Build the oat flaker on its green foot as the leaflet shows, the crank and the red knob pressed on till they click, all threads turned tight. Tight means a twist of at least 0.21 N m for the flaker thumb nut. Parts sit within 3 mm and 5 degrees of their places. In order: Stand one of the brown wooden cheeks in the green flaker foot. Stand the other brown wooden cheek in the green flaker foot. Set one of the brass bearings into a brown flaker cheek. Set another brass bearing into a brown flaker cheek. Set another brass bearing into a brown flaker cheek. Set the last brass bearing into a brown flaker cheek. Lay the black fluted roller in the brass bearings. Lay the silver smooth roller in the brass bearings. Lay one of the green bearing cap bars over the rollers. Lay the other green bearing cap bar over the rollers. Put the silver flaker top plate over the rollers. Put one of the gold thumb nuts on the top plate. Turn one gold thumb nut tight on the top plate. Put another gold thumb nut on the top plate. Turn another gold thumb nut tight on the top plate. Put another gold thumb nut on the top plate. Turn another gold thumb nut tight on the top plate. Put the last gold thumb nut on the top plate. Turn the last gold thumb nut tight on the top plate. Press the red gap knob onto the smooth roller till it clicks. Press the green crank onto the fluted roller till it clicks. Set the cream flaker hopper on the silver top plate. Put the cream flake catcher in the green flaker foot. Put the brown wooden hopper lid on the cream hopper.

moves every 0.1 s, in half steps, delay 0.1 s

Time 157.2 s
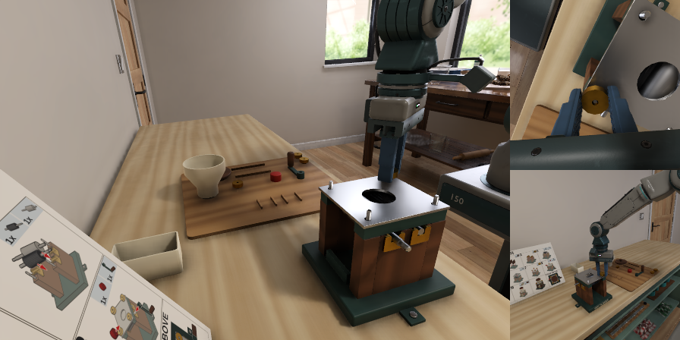C523 R550550354501600500434501425027e617451396

R499500503500530500500
R499500503500560500500
R499500503500582500500
R499500503500590500500
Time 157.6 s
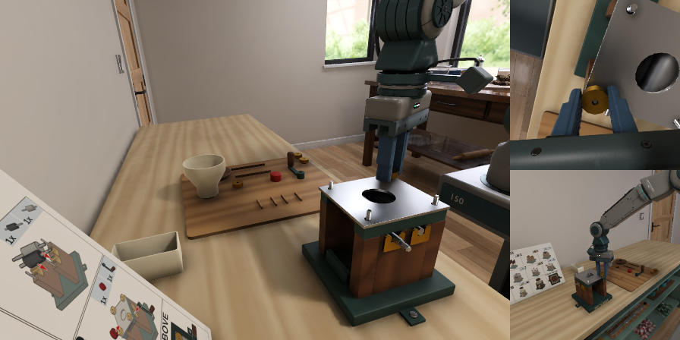C523 R550550354501600500417501445027e618451394

R499500503500596500500
R501500502500596500500
R501500502500588500500
R501500502500576500500
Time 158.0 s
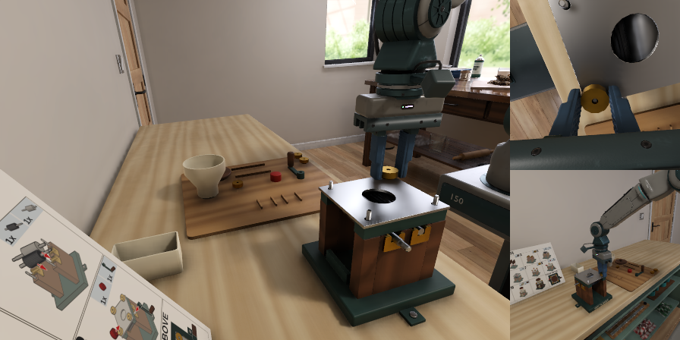C523 R549550354501600500400501507030e619450392

R501500502500548500500
hold
hold
hold
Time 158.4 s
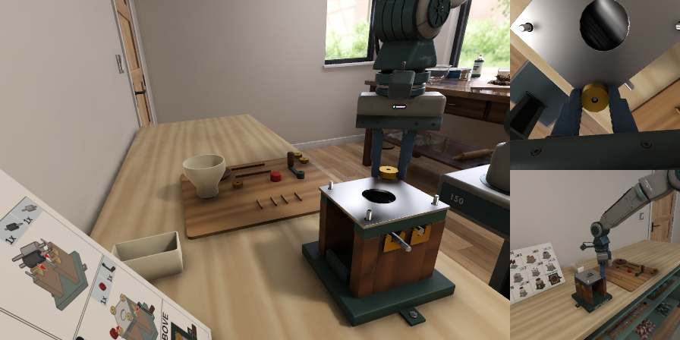C523 R549550355501600500406501535027e619450391

R500500500500524500500
R500500500500548500500
R500500500500564500500
R500500500500562500500
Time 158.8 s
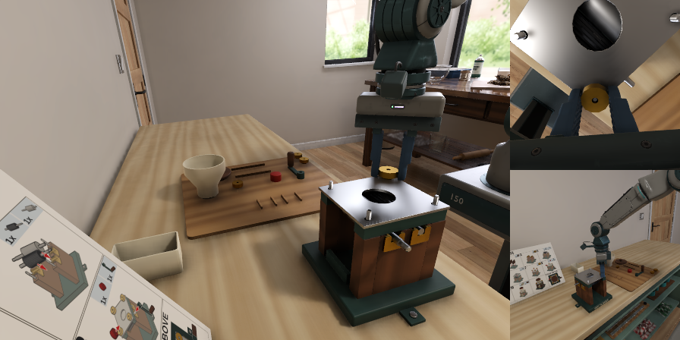C523 R549550355501600500415501553029e619450390

R500500500500540500500
hold
hold
R500500500500502500500
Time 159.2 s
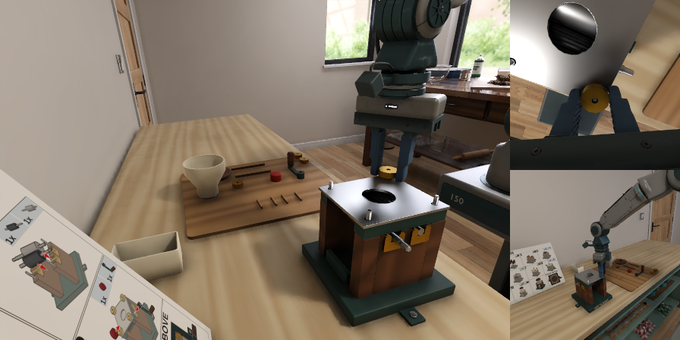C523 R549550355501600500430501571029e620450390

hold
R500500500500502500514
hold
hold
hold
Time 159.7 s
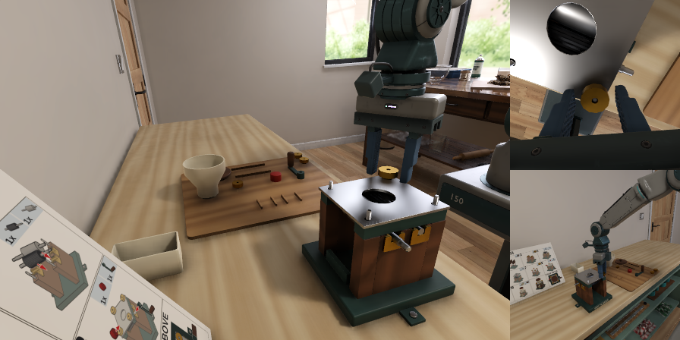C523 R549550355501600500431501572043e620450390

R500496500
R500476500
R501454502
R500436507500494500500
R497436518500484500500
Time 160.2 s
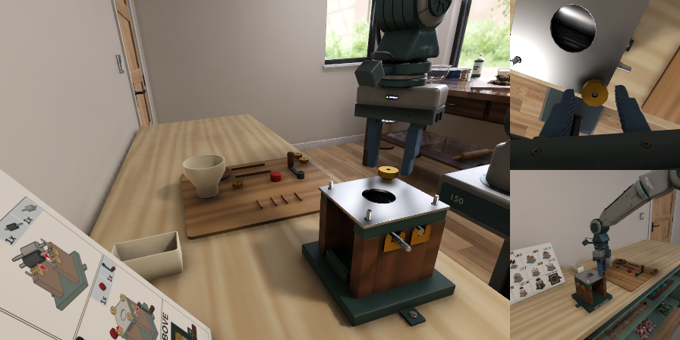C523 R549545355501600500431501572043e622449390

R492466549500460500500
R488502580500436500500
R484522594502422499500
R482526595500420500500
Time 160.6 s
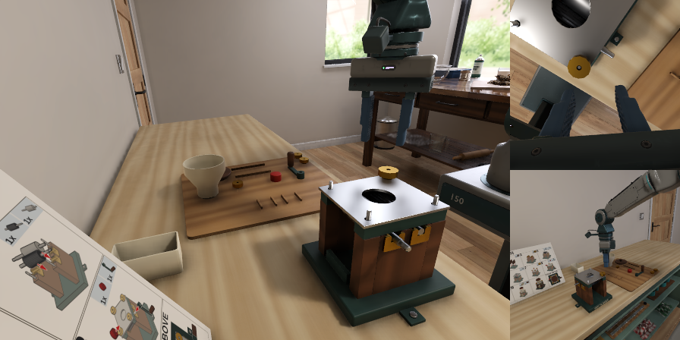C523 R547538367501600500410501544043e625448395

R485528595500420500500e490502530
R485528595500420500500e489504532
R485528595502420499500e485504530
R486528593501420502500
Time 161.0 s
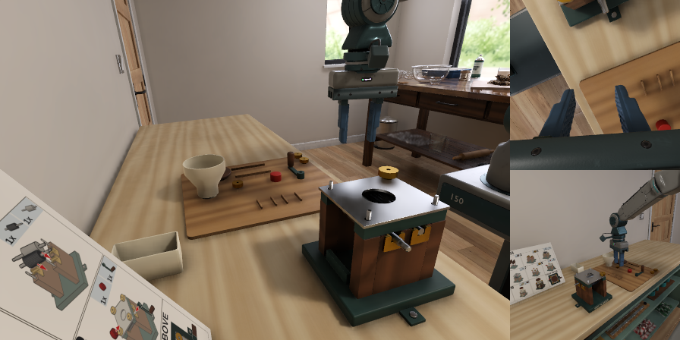C523 R544544387501600500401501488043e623449401

R484528594501420502500
R485528595500420500500
R484528594502420499500
R485526595502420499500
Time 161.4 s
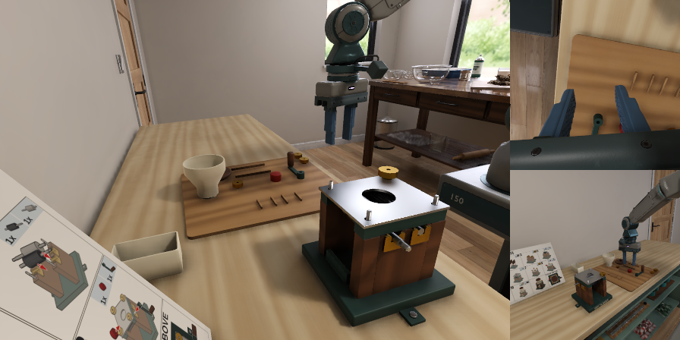C523 R541550406501600499424500435043e619451407

R485526595500418500500
R485528595500420500500
R484528594501420502500
R484528594501420502500e479524562
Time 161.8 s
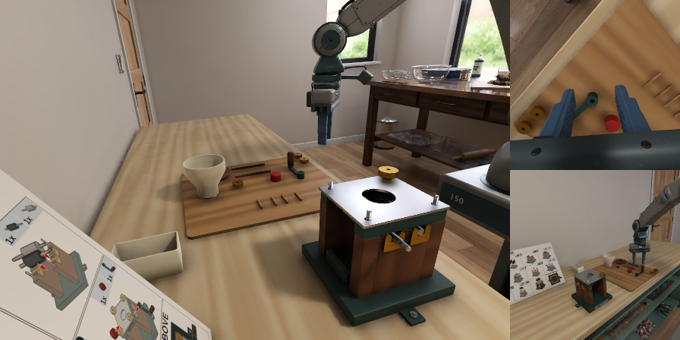C523 R537556427501600500472500404043e613454417

R485526595500420500500
R485528595502420499500
R485526591501422502500
R485524584501428502500
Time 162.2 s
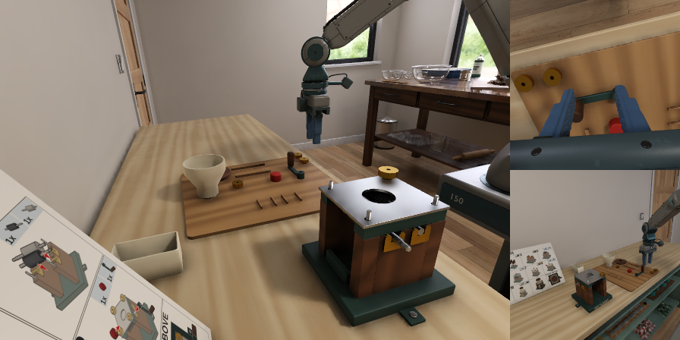C523 R534562446501600500529499404043e609460431

R490520569500444500500
R494514544502462499500
R496506521503480501500
hold
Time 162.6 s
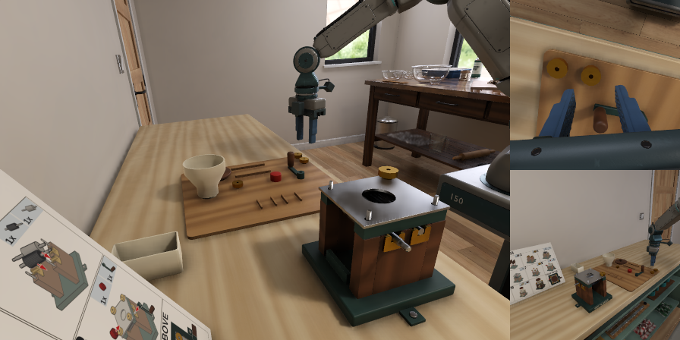C523 R532565458501600499560499420043e607465438

hold
hold
R499524498498500501496
R498550497
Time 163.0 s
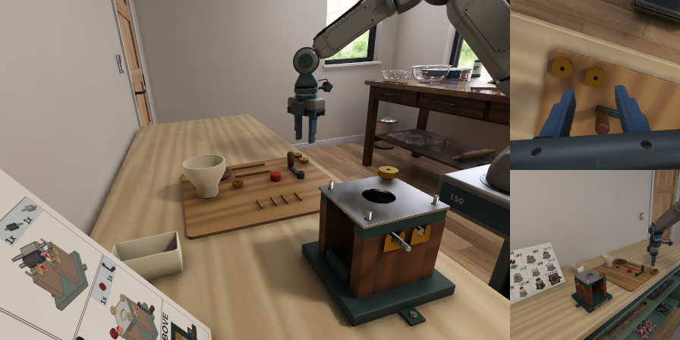C523 R532567459500600500562500422041e607465439

R496568498499500498500
R496568498
R499556498
R500540500
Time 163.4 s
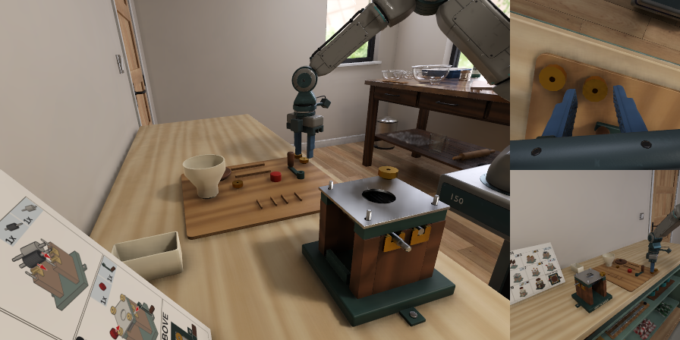C523 R531580459501600499562499422039e603469441

R500518500
R500506500
hold
hold
R500500500500500500479
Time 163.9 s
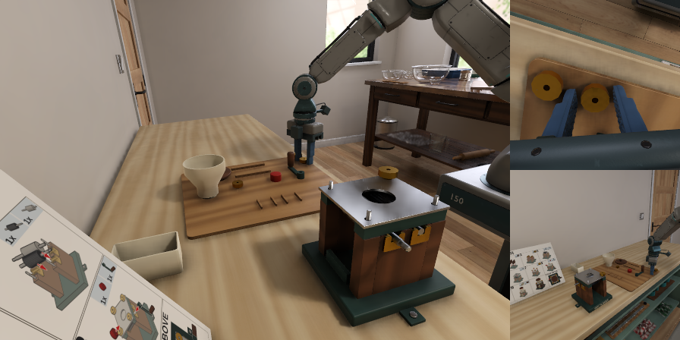C523 R531583459501600500562499422039e601472442

hold
hold
hold
R501488497500498500500e509496504
R503468493500496500500
